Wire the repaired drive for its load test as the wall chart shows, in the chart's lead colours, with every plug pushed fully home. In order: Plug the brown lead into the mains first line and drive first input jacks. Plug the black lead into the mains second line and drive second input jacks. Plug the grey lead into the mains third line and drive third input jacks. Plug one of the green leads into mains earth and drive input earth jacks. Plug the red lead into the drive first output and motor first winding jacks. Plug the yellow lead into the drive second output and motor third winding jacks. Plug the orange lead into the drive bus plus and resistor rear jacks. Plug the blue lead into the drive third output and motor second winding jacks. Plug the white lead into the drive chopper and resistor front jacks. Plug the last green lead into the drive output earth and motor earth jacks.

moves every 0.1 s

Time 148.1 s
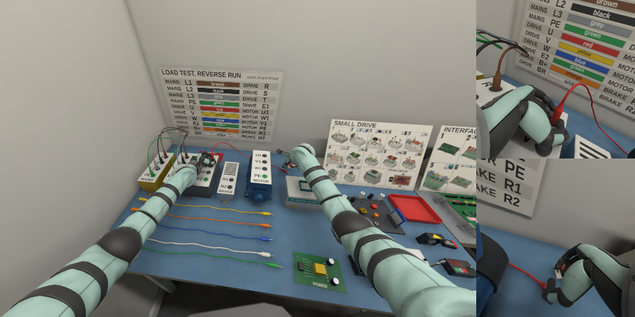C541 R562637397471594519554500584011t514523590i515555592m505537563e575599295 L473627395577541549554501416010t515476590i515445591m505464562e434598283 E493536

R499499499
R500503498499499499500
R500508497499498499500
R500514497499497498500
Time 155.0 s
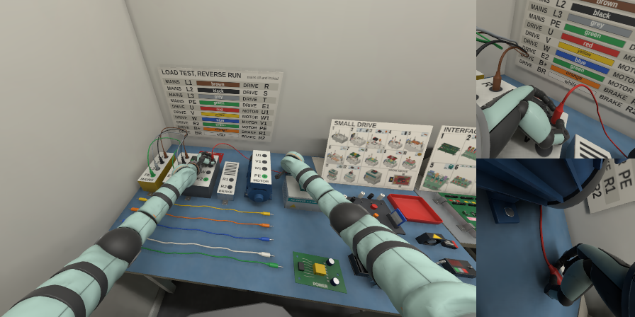C541 R569650395540591505486500599001t515529589i516548591m506537555e574595299 L473627395577541549554501416010t515476590i515445591m505464562e434598283 E493536

R500495498m500501498
R499492498
R499488499e503495503
R499483500
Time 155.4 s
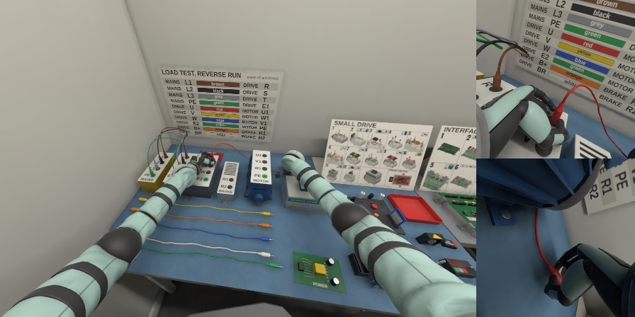C541 R569647395540591505486500599001t515529589i516548591m506538553e575594299 L473627395577541549554501416010t515476590i515445591m505464562e434598283 E493536

R499479501
R498477502
R498476502
R499479501
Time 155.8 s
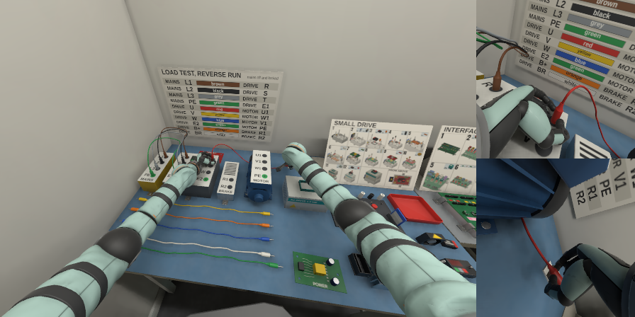C541 R568638396540591506486500599001t514529589i516548591m506538553e577592300 L473627395577541549554501416010t515476590i515445591m505464562e434598283 E493536

R499484501
R499490500
R500495499
hold
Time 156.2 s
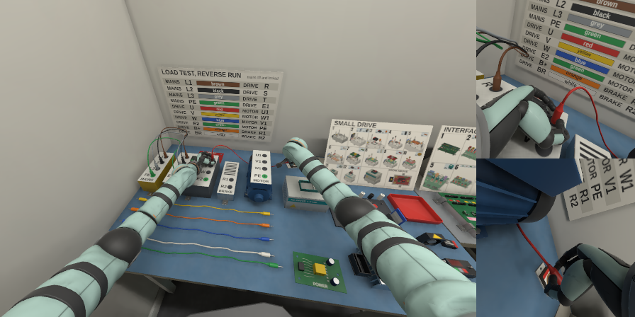C541 R568634397540591505486500599001t514529589i516548591m506538553e577591301 L473627395577541549554501416010t515476590i515445591m505464562e434598283 E493536

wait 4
R499498497
hold
R500498498
hold
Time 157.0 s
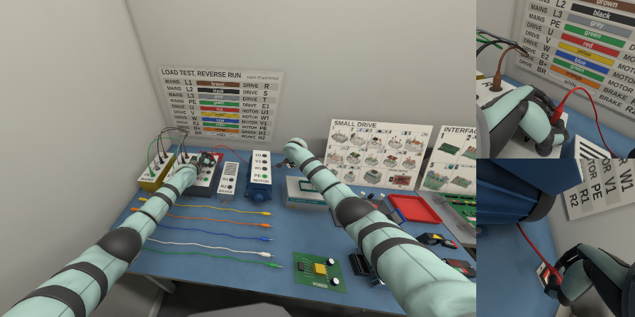C541 R568634396540591505486500599001t514529589i516548591m506538553e577591301 L473627395577541549554501416010t515476590i515445591m505464562e434598283 E493536

hold
R498485502501503505500
R497471505501506512500
R496463505501509518500
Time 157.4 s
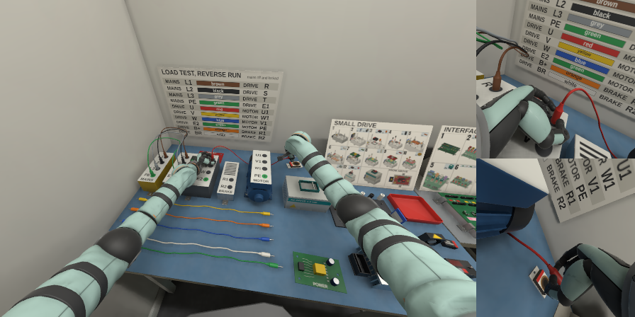C541 R567627398529596504493498600001t514529589i516548591m506538553e577589302 L473627395577541549554501416010t515476590i515445591m505464562e434598283 E493536

R495460505502511522500
R494462505502511524500
R493465504502511525500
R492469502502512525500
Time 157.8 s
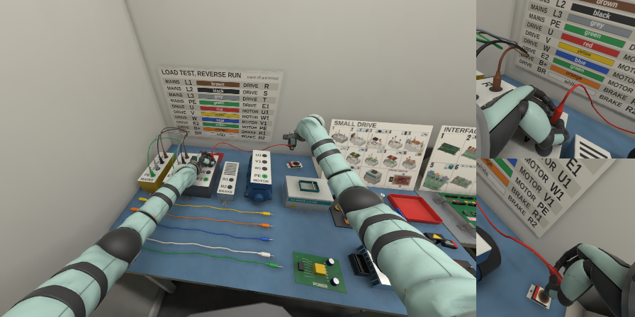C541 R563611401493600505511496599001t514529589i516548591m506538553e578585304 L473627395577541549554501416010t515476590i515445591m505464562e434598283 E493536

R492473500502512525500
R491477499502511525500
R490479498502511526500
R488482496502511526500
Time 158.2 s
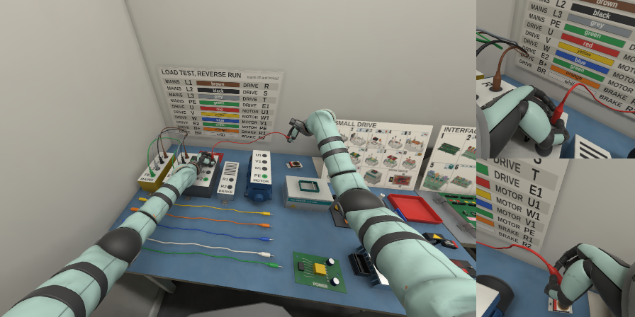C541 R558602401456589512530502596001t514529589i516548591m506538553e578586303 L473627395577541549554501416010t515476590i515445591m505464562e434598283 E493536

R486484495503511525500e501512493
R484487493503511525500
R482489491503510525500
R479492489503510525500
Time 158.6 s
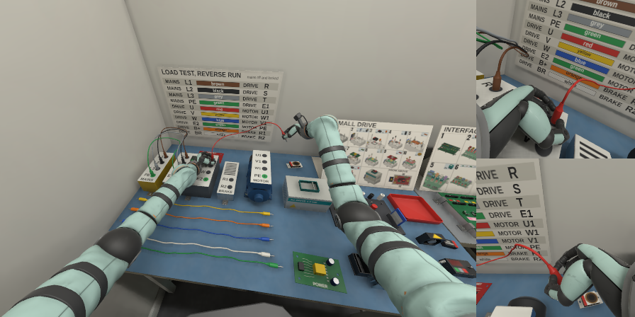C541 R550596399429566525542512590001t514529589i516548591m506538553e577593299 L473627395577541549554501416010t515476590i515445591m505464562e434598283 E493536

R476495488503510526500t504517491i504483488
R473497486505510526500
R471500484508509524500
R470507482515507517500
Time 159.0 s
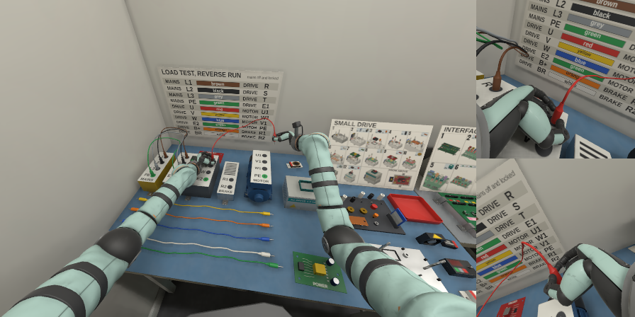C541 R538595393415533541549520585001t516529589i515548591m506538553e570607290 L473627395577541549554501416010t515476590i515445591m505464562e434598283 E493536

R471513480521504508500e489531465
R480516482521501503500e501522470
R490515487517500500500e505514479
R497509493509500499500e504506490
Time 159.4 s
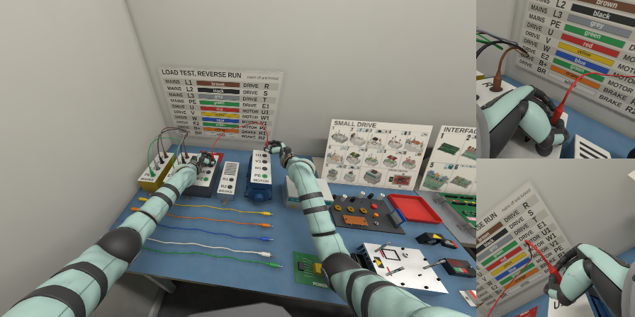C541 R531601388415518550551500586001t516529589i515548591m506538553e568617277 L473627395577541549554501416010t515476590i515445591m505464562e434598283 E493536

hold
R499499499
hold
hold
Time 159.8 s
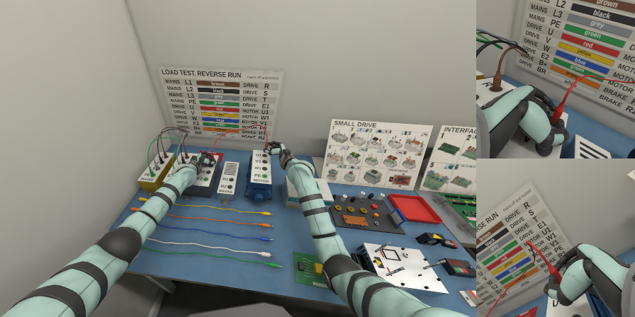C541 R531602387415517550551498586001t516529589i515548591m506538553e568618276 L473627395577541549554501416010t515476590i515445591m505464562e434598283 E493536

hold
hold
hold
hold
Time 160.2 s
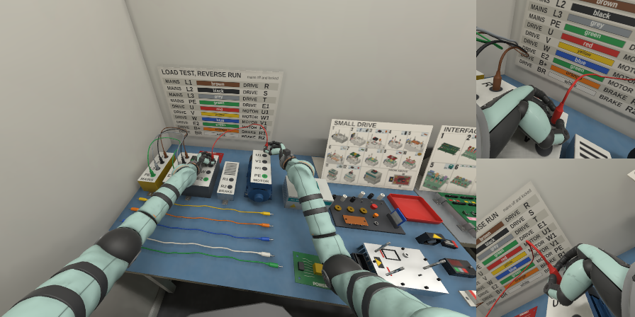C541 R531602387415517550551498586001t516529589i515548591m506538553e568618276 L473627395577541549554501416010t515476590i515445591m505464562e434598283 E493536

R500501499502500499500
R500504499504500498500
R499507500504500498500
R499509500504500498500
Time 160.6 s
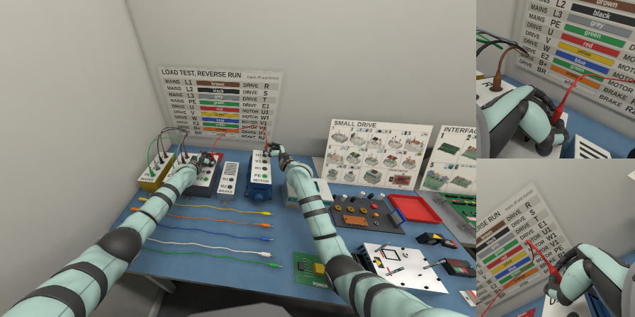C541 R530604388416517551551494586001t516529589i515548591m506538553e569618275 L473627395577541549554501416010t515476590i515445591m505464562e434598283 E493536

R500507500504500498500
R500506499
R499504499
R499503499
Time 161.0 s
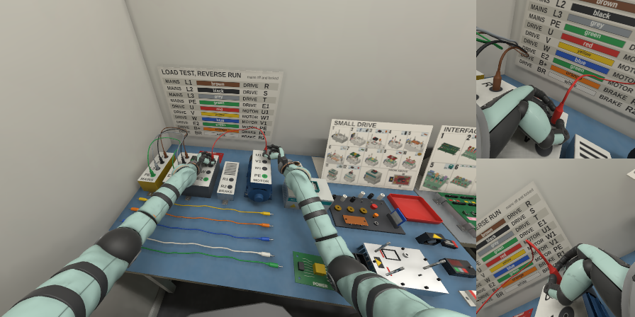C541 R530608388416516552550490586001t516529589i515548591m506538553e571618275 L473627395577541549554501416010t515476590i515445591m505464562e434598283 E493536

hold
R500500498
Rt502516492
hold
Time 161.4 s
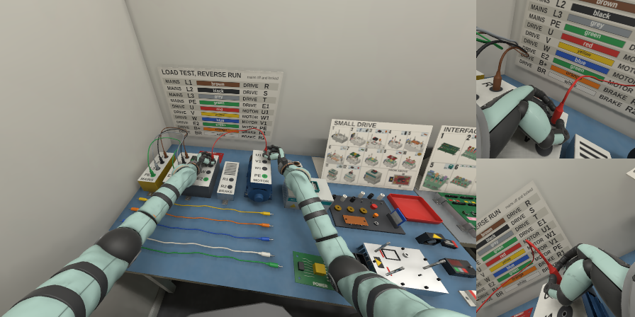C541 R531608388416516551550490586001t515529590i515548591m506538553e571618275 L473627395577541549554501416010t515476590i515445591m505464562e434598283 E493536

hold
R499499499499500497500t503520488i505480484
R499500499497501494500t503521488
R499500499495501492500t503521487
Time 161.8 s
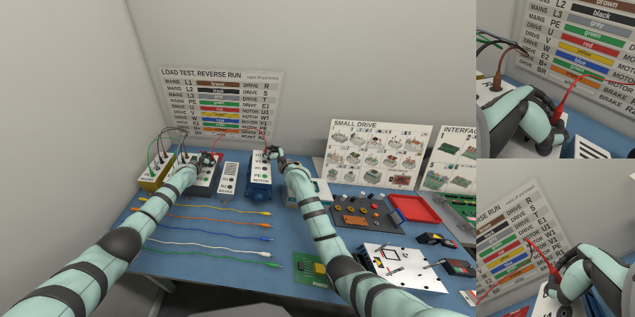C541 R530609388417523551550489586001t515529590i515548591m506538553e570618275 L473627395577541549554501416010t515476590i515445591m505464562e434598283 E493536

R500500499494501489500e495498504
R501500498494502489500i505479483e500496505
R501501499495502491500
R501504499496501494500
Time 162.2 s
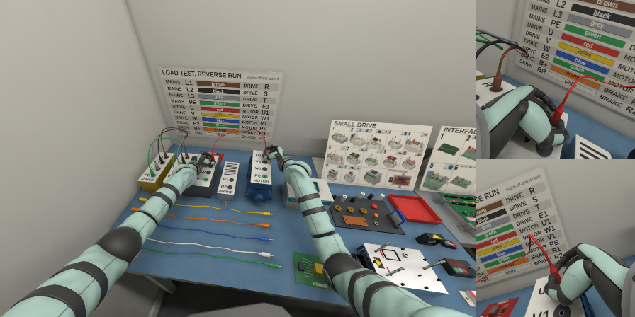C541 R531610388423539551551489586001t516529590i516548591m506538553e569617277 L473627395577541549554501416010t515476590i515445591m505464562e434598284 E493536

R501507499
R501510499499500499500
R501511499
R501511500
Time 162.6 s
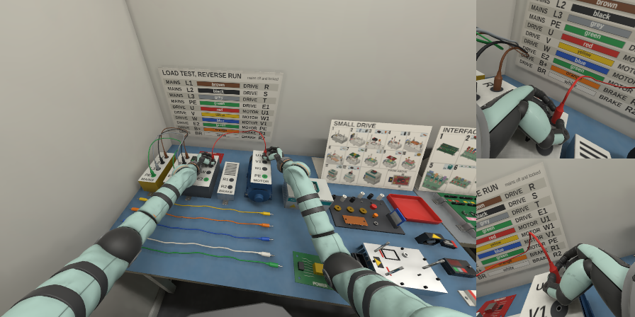C541 R531612389423540550550489586001t517530589i516548591m506538553e569617277 L473627396577541549554501416010t515476590i515445591m505464562e434598284 E493536

R501512500
Ri505479484
R501508500t499516492i503483489
R501503499t499505498i501493497
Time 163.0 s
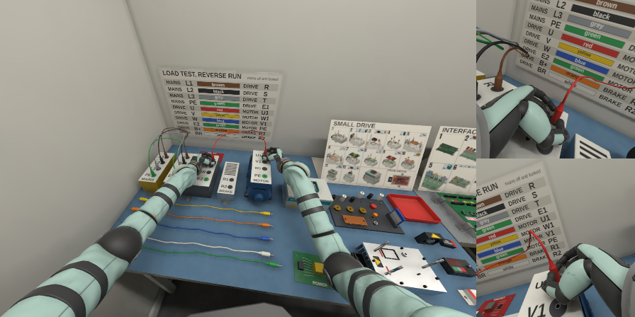C541 R531613390424540550550488586000t520530588i516548592m506538553e569617278 L473627396577541549554501416010t515476590i515445591m505464562e434598285 E493536

R500497498t499499500i501500500
R500496498t499498500i500501500
Rt500498500i500501499
Rt500498500i500502499
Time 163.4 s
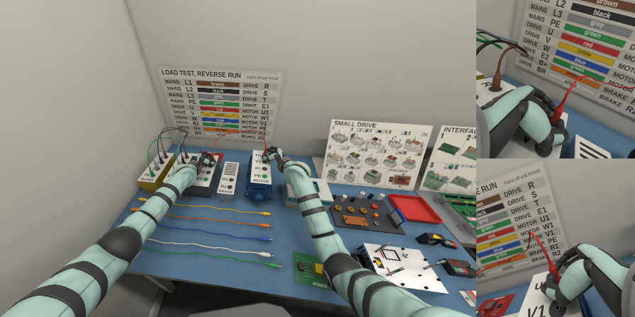C541 R531612388424541550550489586004t519527589i516550592m506538553e568617276 L473627395577541549554501416010t515476590i515445591m505464562e434598283 E493536

Rt499495501i499506499m500500501
Rt497495501i499506499m500499504
Rt496497501m500498506
Rt497500501i499501501m500499506
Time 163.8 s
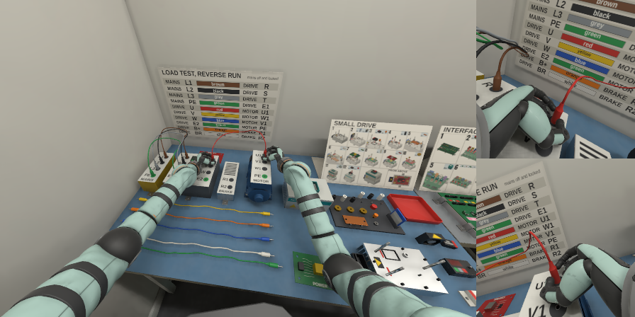C541 R531612388424541550551489586011t516523590i515556591m506536557e568618276 L473627395577541549554501416010t515476590i515445591m505464562e434598284 E493536

Rt498501501m500500505
Rm500500504
Rt499500500
hold
hold
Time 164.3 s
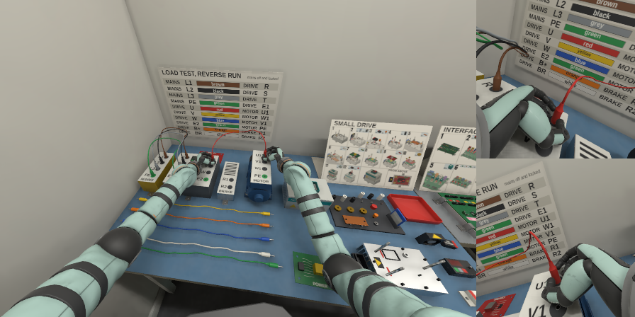C541 R531612388424541550550489586010t515523591i514556592m506536562e568618276 L473627395577541549554501416010t515476590i515445591m505464562e434598284 E493536

R509492488499499500500 L490493485503500502500
R518487478498497499500 L480488471505500504500
R517486471498496497500 L479486459507499510500
R511488469499496495500 L482487452508498516500
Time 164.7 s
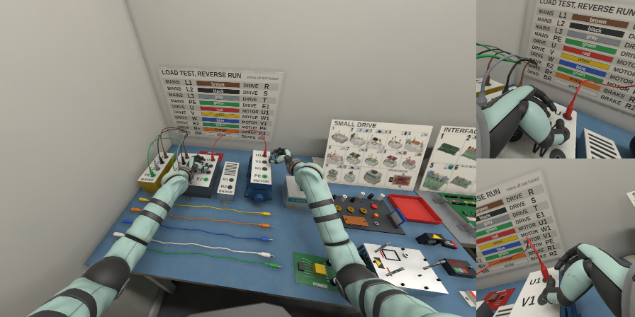C541 R537609380423543547547490588010t515523590i514556592m506536562e575619271 L467624385573544552554510416010t515476590i515445591m505464562e428610271 E493536

R507491471502498492500 L483488454506496521500
R504494475505499489500 L484489458503494525500e499522465
R502496478507500487500 L485490461500493527500e499516471
R501497479507501487500 L486490463499492527500e496511477
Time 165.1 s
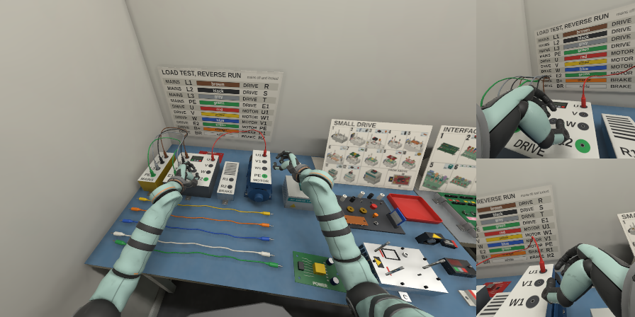C541 R539606368431553550543475587010t515523590i514556592m506536562e579622264 L458620365544567560551536422010t515476590i515445591m505464562e427620254 E493536

R501497479508501487500 L487490464499492527500e494507481
R501497480508501487500 L487491465499492527500e497506482
R501498480507501487500 L487492467498492527500e500506483
R500499479506500486500 L485493468497493527500e502506484
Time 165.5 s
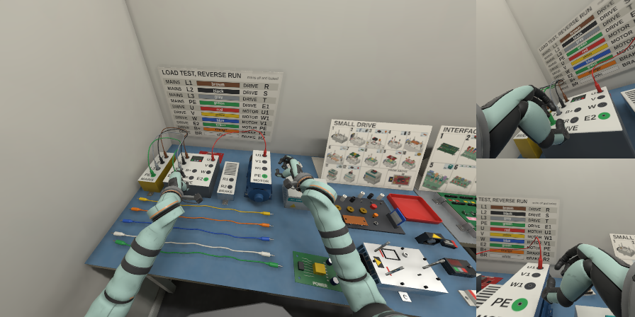C541 R540606360444560557538457582010t515523590i514556592m506536562e580625255 L451617350507579561542553426010t515476590i515445591m505464562e426624246 E493536

R500501478505500485500 L482494469495494527500e501505485
R499503476503500484500 L478496472493495527500
R497506475499500482500 L472499476490497526500
R495510474495500481500e503501489 L465502481486500524500
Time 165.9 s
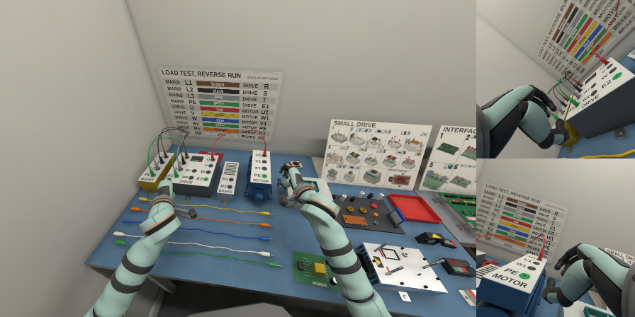C541 R540609349461572558525448581010t515523590i514556592m506536562e581626248 L439616339472582551523557421010t515476590i515445591m505464562e423625240 E493536

R494515473490500481500e500501493 L459506490482503520500
R493518474486500481500 L455509498479505516500
R492521476482500481500 L452512507476506511500
R491524479479500482500e478504510 L452514514475507507500e471479522
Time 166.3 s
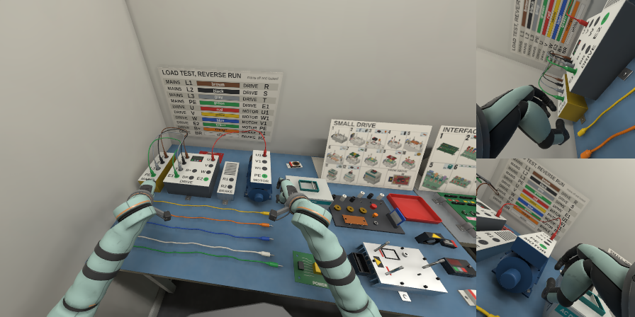C541 R538619338485591540512462592010t515523590i514556592m506536562e578627246 L419622339457587525506531405010t515476590i515445591m505464562e411620243 E493536

R491527483477501483500e482501516 L454518518476508506500
R491530486477501484500e485499519 L457521520478508506500
R493531492480502487500e490497520 L465525519483508505500
R495531498483503490500e495496521 L475528517490507504500
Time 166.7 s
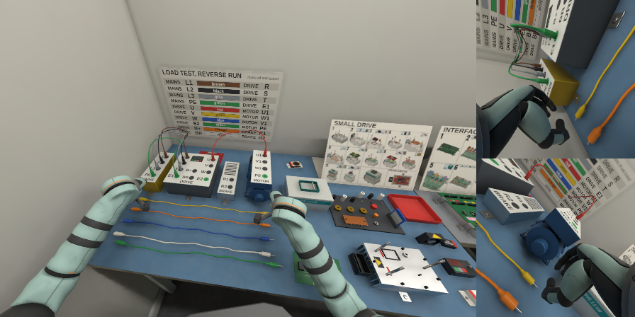C541 R535633332507599509509490599010t515523590i514556592m506536562e572627253 L401633347451587505493501400010t515476590i515445591m505464562e400609252 E493536

R498525503488503494500e496497517 L486524513496505503500
R500518506492502498500e495498511 L495518509500504502500
R500509504 L500510504
hold
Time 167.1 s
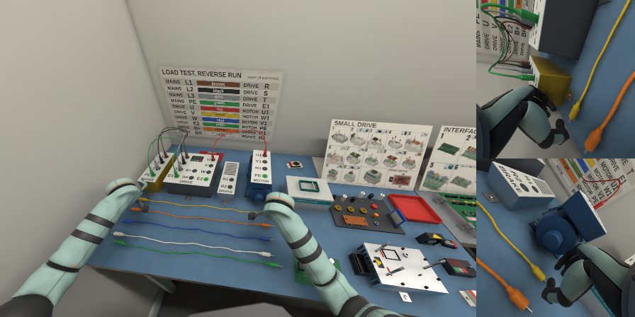C541 R534640334510599499511500599010t515523590i514556592m506536562e571626257 L398640350449586505488499401010t515476590i515445591m505464562e399607254 E493536

hold
R501498499500501500500 L501498499501500500500
hold
hold
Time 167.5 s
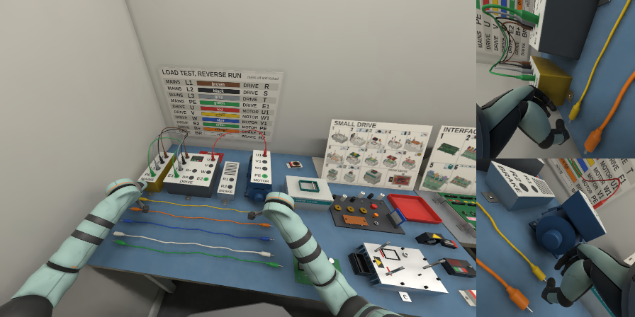C541 R534640334510599499512500599010t515523590i514556592m506536562e570626258 L398640350450586506488500401010t515476590i515445591m505464562e399607254 E493536

R501499499
R501499499
L501499499
L502499500
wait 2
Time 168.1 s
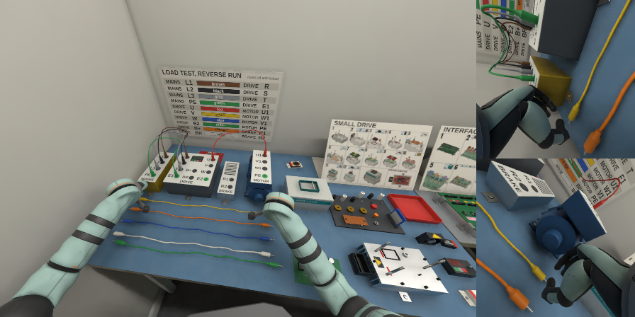C541 R534640334510599499512500599010t515523590i514556592m506536562e570626258 L398640351450586506488500401009t515476590i515445591m505464562e399608254 E493536

R501504499 Li500499501
R501509499
R501513499
R501515499
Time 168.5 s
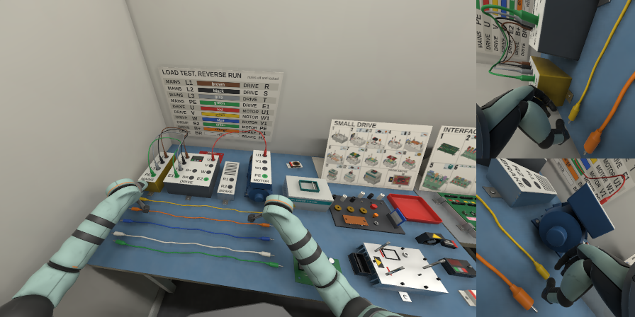C541 R535644334511599499512500599010t515523590i514556592m506536562e572626257 L398640351450586506488500401010t515476590i515445592m505464562e399608254 E493536

R501513499
R501510499
R500507499
R500503500
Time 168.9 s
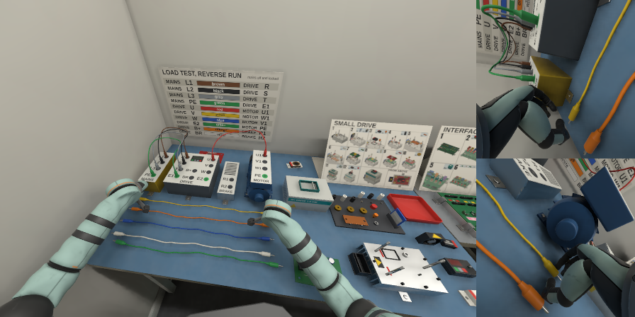C541 R535650334511599499512500599010t515523590i514556592m506536562e574626256 L398640351450586506488500401010t515476590i515445592m505464562e399608254 E493536

hold
R501500499t500503500i500497500
Rt500505500i501494500
hold
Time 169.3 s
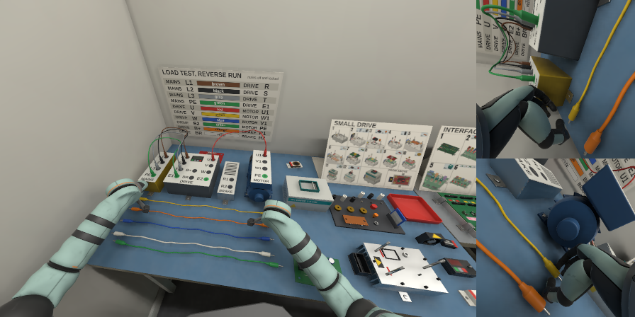C541 R535650334510599499512500599007t515525590i515553592m506536562e574626256 L398640351450586506488500401010t515476590i515445592m505464562e399608254 E493536

Ri501495500
Ri501495500
Rt500499499i500498499
Rt501503498i501495497m500500498 Li500499499
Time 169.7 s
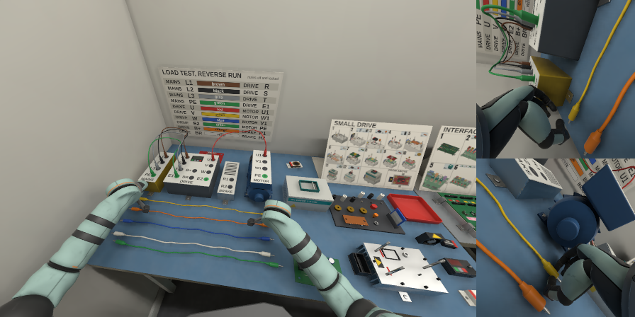C541 R535650334510599499512500599004t514527591i516549592m506536562e574626256 L398640351450586506488500401010t515476590i515445592m505464562e399608254 E493536

Rt501507496i501493495m500500497 Li499499499
R501498499
R501495499t501509496i501492496m500500497
R501493499m500500497 Li499498500
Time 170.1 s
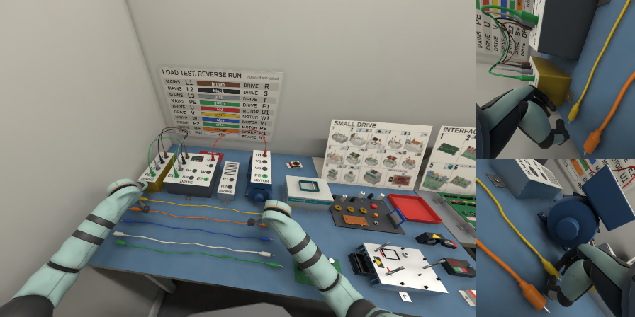C541 R535650334510599499512500599002t515528589i515548590m506536560e574626256 L398640351450586506488500401010t515477590i515445591m505464562e399608254 E493536

R506492497
R512493494m500500497e510499496
R514498493 Li499498501
R512502494
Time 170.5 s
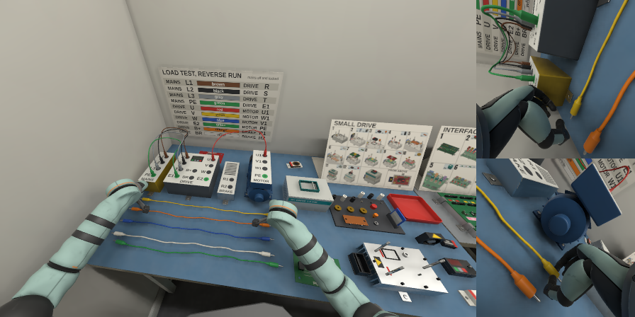C541 R538648332510599499512500599002t515528589i515548591m506536556e577626254 L399640351450586506488500401010t515477590i514444591m505464562e399608254 E493536

R507504496m500500498
R503504499t500506498i501494498
R501503500t500502499i500498499m500500499
Rt500499500i500501500m500500501
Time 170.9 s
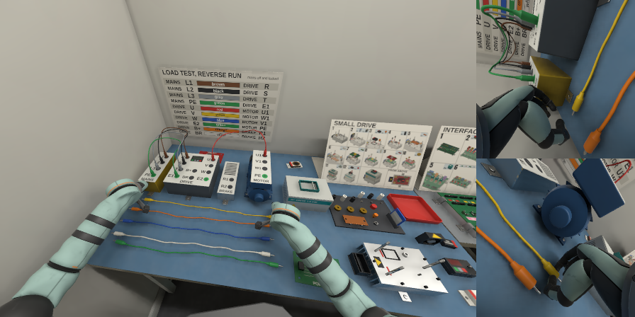C541 R540650331510599499512500599002t515528590i515548591m506536554e579626253 L398640351450586506488500401010t515477590i514444592m505464562e399608254 E493536

hold
Rt500498500i500502500
Rt500497500i500502499
Rt500495501i500503499 Li499500500
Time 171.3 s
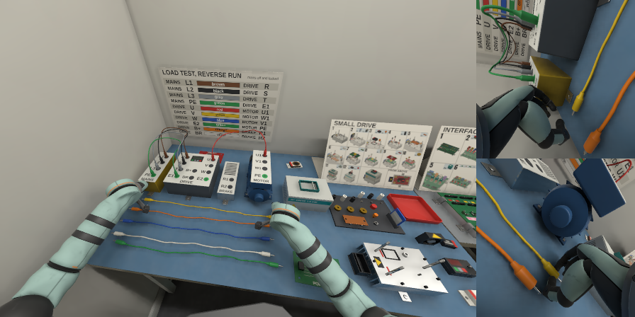C541 R540650331510599499512500599006t515525590i515551591m506536555e579626253 L398640351450586506488500401010t515477590i514444592m505464562e399608254 E493536

Rt500497500i500503500m500500501
Rt500499500i499504500m500500504
Rt500501500i499503501m500500505
R500497499m500500505 Li500499500
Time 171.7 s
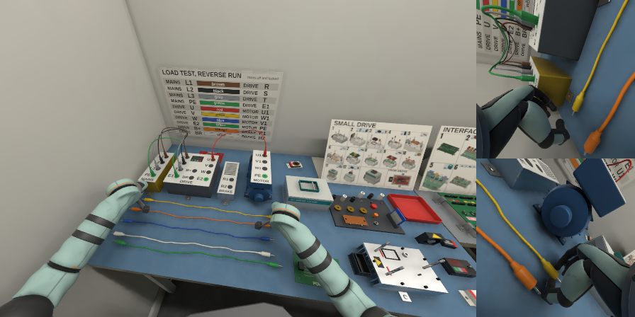C541 R540650331510599499512500599010t515523590i515555591m506536558e579626253 L398640351450586506488500401010t515477590i514445592m505464562e399608254 E493536

R500493499
R500488499500500498500m500500502
R499486500499500492500
R497485500498500486500
